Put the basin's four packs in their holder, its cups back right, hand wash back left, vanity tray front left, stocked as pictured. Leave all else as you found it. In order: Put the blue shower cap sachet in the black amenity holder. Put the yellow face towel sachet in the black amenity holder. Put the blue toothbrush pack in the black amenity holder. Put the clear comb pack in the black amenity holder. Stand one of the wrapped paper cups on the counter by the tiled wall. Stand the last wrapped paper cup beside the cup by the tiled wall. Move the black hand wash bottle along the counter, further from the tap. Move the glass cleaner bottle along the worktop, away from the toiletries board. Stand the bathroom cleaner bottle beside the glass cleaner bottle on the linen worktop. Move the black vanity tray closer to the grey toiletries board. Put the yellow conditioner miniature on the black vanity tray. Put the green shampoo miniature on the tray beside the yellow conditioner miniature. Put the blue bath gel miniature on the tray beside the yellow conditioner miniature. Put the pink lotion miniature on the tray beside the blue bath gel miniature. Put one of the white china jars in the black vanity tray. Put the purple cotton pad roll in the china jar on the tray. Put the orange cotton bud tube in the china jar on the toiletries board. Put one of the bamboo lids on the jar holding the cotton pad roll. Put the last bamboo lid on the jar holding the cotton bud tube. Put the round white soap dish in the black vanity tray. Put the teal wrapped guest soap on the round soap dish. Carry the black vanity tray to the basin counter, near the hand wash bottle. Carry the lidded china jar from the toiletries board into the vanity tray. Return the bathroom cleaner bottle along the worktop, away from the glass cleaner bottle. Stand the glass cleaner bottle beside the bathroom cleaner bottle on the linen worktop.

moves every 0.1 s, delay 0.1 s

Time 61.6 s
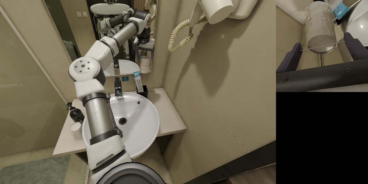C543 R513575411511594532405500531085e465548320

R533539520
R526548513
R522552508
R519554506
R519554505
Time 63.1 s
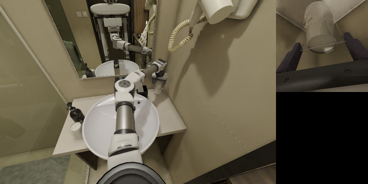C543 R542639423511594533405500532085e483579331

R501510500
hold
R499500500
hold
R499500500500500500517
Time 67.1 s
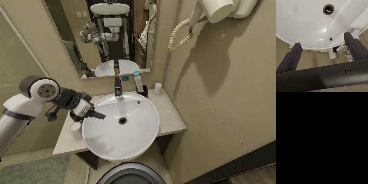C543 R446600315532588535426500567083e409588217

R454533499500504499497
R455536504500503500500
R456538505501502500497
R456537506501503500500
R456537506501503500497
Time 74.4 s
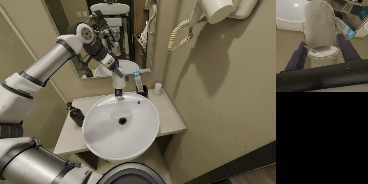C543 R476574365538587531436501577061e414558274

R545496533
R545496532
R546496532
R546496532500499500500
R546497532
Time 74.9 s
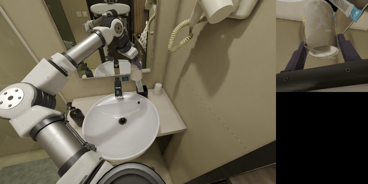C543 R500572382538587532435501576061e429551295

R545498532501499500500
R544502532
R541514529501499500500
R537527525
R527540518
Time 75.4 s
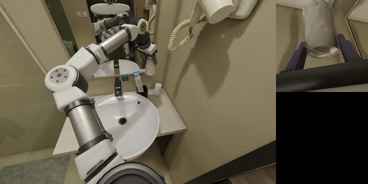C543 R524579399537587533434500575061e447551311

R517549512
R510555507
R508556504
R508556503
R507556503
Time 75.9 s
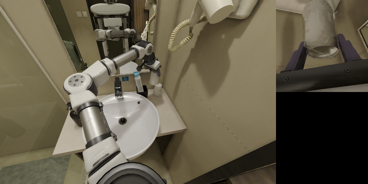C543 R529607402537587533434500575061e448563316

R507556503
R507555503
R507551503
R506546502
R504535502
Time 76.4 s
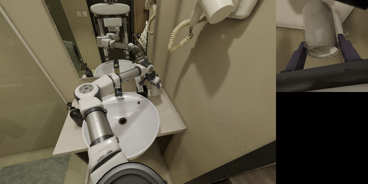C543 R532632404537587533434500575061e449576319

R502524502
R501518501
R501517500
R501518500
R500516500
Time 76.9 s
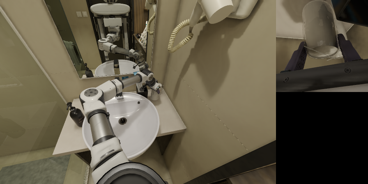C543 R533644404537587533434500575061e450582320

R500509500
R500503500
hold
hold
R500500500500500500519
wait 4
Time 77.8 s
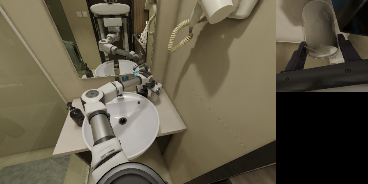C543 R533646404537587533434500575075e450583320

hold
hold
hold
R497494497
R492482493
R488468490499498500500
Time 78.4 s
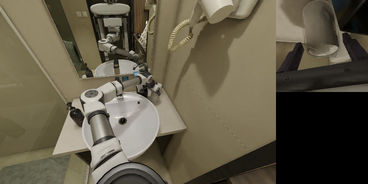C543 R532643403537587533434500575080e448581318

R487456489498496500500
R482453487497494501500
R473456486496493502500
R464462484496492503500
R458466482496491503500
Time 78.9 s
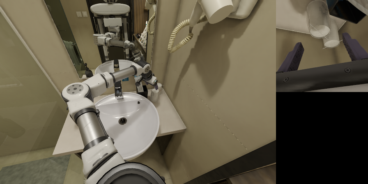C543 R520620396531589533426501567080e440567311

R456468481495491502497
R455470482495492502500
R455470482496492502496
R456470482496492502500
R456470481496493502497
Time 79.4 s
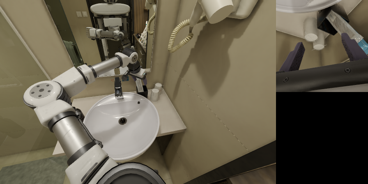C543 R497604385523592530416503555076e429556296

R455470481496493502500
R455470481496492502497
R456470482496492503500e488491475
R455471481496493503497e488498478
R454474480496492502500e489497477
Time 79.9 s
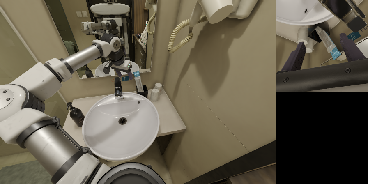C543 R471586374515595526409503542067e421550282

R451481479496492502497
R450489478497493502500
R449500477497494502497
R450511477497495502500
R451518477497496501497
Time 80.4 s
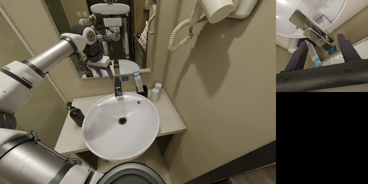C543 R447584363510597523405502531061e415550267

R452521477498496501500
R453523477498496501497
R453523477498496502500
R453523477498496502497
R453523477498496501500
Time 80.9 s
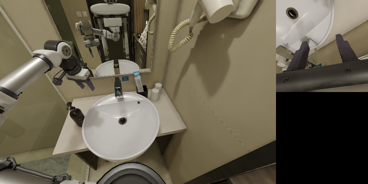C543 R420597349506598520403501524052e409557251

R453523477498496501497
R453522477498496501500
R459520480498496502497
R469515485
R481509491499499501500
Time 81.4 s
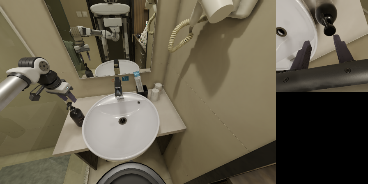C543 R401606340504598518402500518046e407563241

R491504496
hold
hold
hold
hold
R500509499
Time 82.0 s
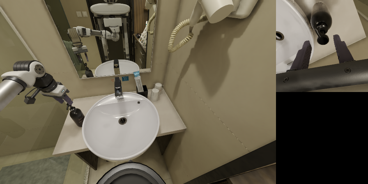C543 R399607339503598517402500518046e407563240

R499518498
R499524500
R500524503
R501525505
R501524505
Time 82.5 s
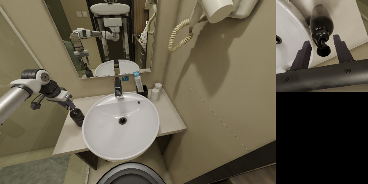C543 R399619339503598517402500518046e406569240

R501522504
R501519504
R501512502
R500504501
hold
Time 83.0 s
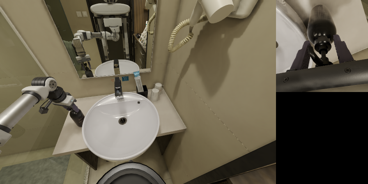C543 R399627341503598517402500518046e406572241

R499499500500499500478
R500500500
R500500500500500500500
hold
hold
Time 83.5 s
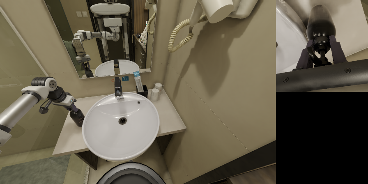C543 R399626341503598517402500517031e406572241

hold
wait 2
R496493507
R491486517500501500500
R484486533500503500500
R480491545500504501500
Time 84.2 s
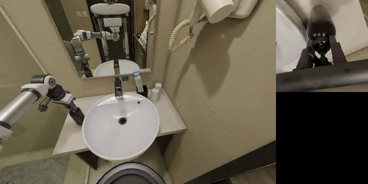C543 R397623345504599517402501519031e406571249

R477497552500505501500
R477500553501505501500
R477505551501506501500
R477508548501506501500
R481504539500505501500
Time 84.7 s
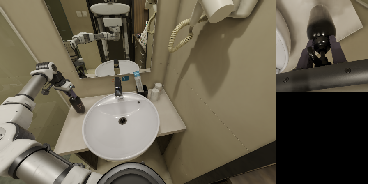C543 R383624374506598516404501529031e415573282

R485496529
R491497516500501501500
R495506507
R497510501
R499504500
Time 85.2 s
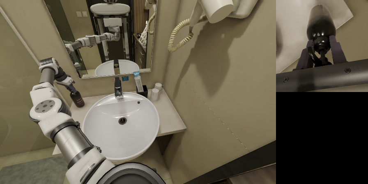C543 R379626382505599516405500532031e425575298

R500500500500500500504
hold
hold
hold
hold
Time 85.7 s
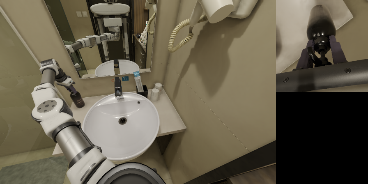C543 R379627382506599516405500532031e425575298

R501502500500500500515
hold
hold
hold
R499495499
R499483497
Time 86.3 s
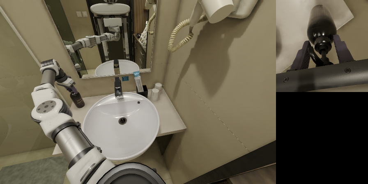C543 R379627382506599516405500532046e425575297

R498470495
R497457493
R499451490
R504450485501500500500
R510453480
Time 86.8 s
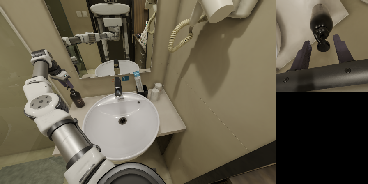C543 R378608379505598516405500532046e424564293

R515456475501500499500
R521461472503500498500
R526468469505499498500
R531474467507499497500
R535480467510499496500
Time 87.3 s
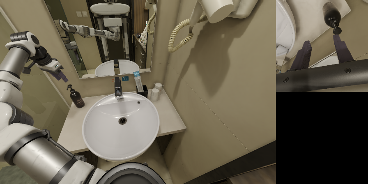C543 R390586363507597524405499531046e413555267

R538485466512499495524
R539488465512499495500
R539489466511499495500
R539488467511499495500
R539486467511499495500
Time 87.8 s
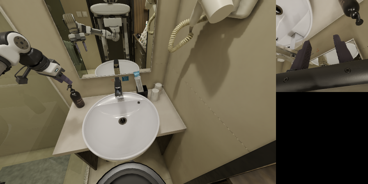C543 R408580347511590541404499528049e408559236

R538484466508499496500
R538482466505499497500
R538481467
R537480468
R536478469
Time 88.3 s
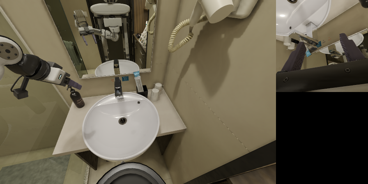C543 R430570328514585551404500526070e412558218

R533479471
R526484477
R517489486
R508495494
hold
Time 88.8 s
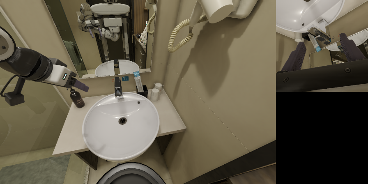C543 R442562318514585551404500526070e415555211

R500500500
hold
B498500498
B493501490
B484503477
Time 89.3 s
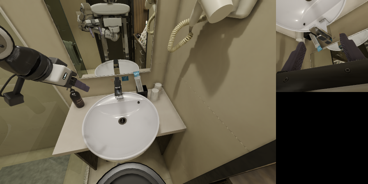C543 R442563318514585551404500527070e415555211

B474506463
B465508450
B458509440
B453510433
B450511428
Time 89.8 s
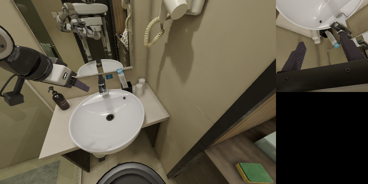C543 R442562318514585551404500527070e415555211

B449512426
B449513426
B452512430
B456510437
B463508446
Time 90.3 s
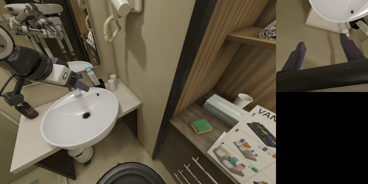C543 R442562318514585551404500527070e414555212

B470506457
B479504469
B489502483
B496500493
B497496494
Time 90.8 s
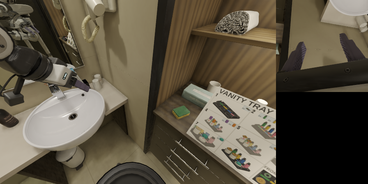C543 R442562318514585551404500527070e415555211

B494492487
B489487477
B484482469
B480478462
B477475456
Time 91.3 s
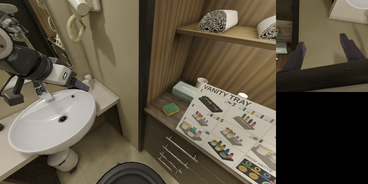C543 R442562318514585551404500527070e413555210

B473471449
B470468443
B468466438
B466464434
B463461430
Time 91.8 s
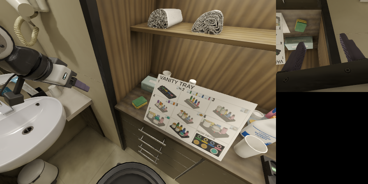C543 R442563318514585551404500527070e412555210

B461459427
B460458424
B459458423
B459458423
B459458423
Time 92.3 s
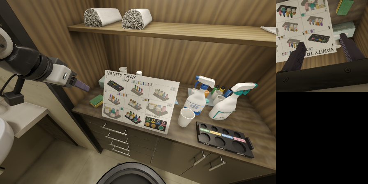C543 R442562318514585551404500527070e411555210

B460458424
B461459425
B462461428
B464463432
B467465436
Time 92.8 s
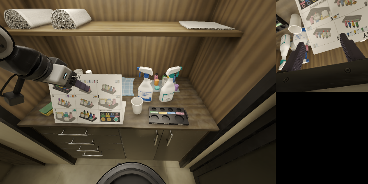C543 R442562318514585551404500527070e415555211

B470467441
B472470446
B475473453
B479477459
R499500500 B483481466
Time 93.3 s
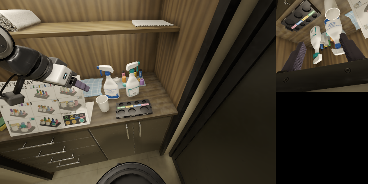C543 R442562318514585551404500527070e413555211

B487485474
B491489482
B495494489
hold
hold
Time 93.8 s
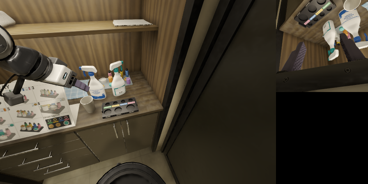C543 R442562318514585551404500527070e415555211

hold
hold
hold
R502503513501503500500
R505506527502506499500
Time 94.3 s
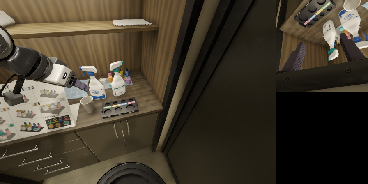C543 R442563320515585551404500528070e414555213

R508509542503508498500
R509510550504510498500
R510511553504511498500
R510511553504511498500
R510510554504511498500
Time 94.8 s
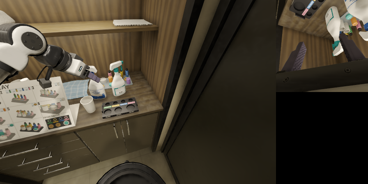C543 R447568347529581552412502547070e409558236

R509510554504511498504
R509510554504510499500
R509511553504509499500
R510510553504509498500
R509510551504509498500
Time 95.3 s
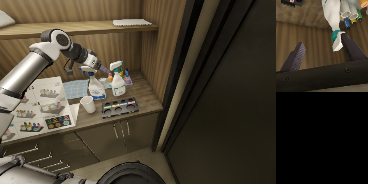C543 R452574375541576550422501562074e410564263

R507508542503507499500
R505506529503505500500
R502502515
R500501505
hold
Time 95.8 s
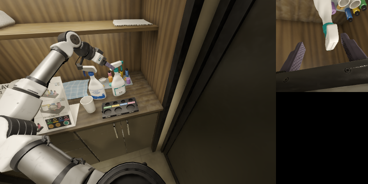C543 R453576386544575550426500567074e413567275

hold
R501506507
R502512515
R504517520500501499500
R504518521
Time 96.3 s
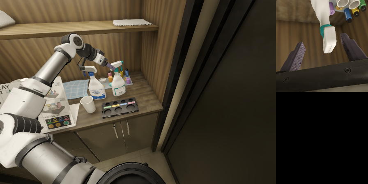C543 R454581392545574549426500567074e414569279

R506517518
R507516514
R509516511
R509516510
R509515510
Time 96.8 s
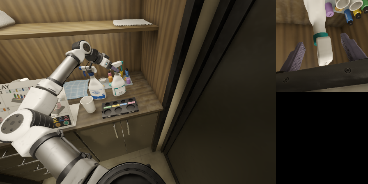C543 R458589398546574549426500568074e417573285

R508512509
R505507505
R502503501
hold
R500500500500500500460
R500500500500500500460
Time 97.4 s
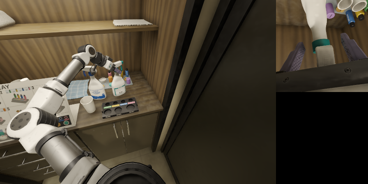C543 R460593401545574550426500567074e418574287

R500500500500500500460
hold
R500500500500500500464
hold
R500500500
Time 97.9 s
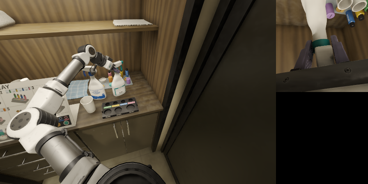C543 R460593401545574550426500567034e418574287

hold
hold
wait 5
R499500501
hold
hold
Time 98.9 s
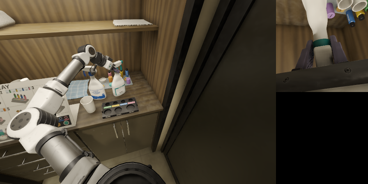C543 R460593401546574549426501567033e418574287

hold
R500497500
R500493500
R502489499
R503486497
R503490497
